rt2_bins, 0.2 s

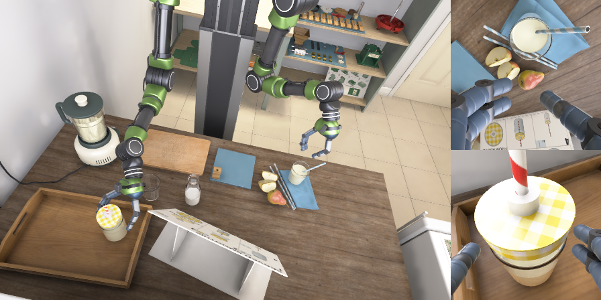R 725 -224 98, 77 -27 -57, -33 -95 0, 101, tips 0 -59 146, 12 59 147, -12 58 147. L 359 416 219, 26 -22 -94, 64 77 0, 30, tips 0 24 145, 12 -23 146, -12 -23 147. Base. Camera 1080 94 1010, -63 0 -78, -15 98 12

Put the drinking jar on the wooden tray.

0 110 134 143 128 128 128 52 128 128 128 128 128 128 128 128 128 128 128 128 128 128 128 194 128 128 128 128 128 128 128 128 128 128 128 128
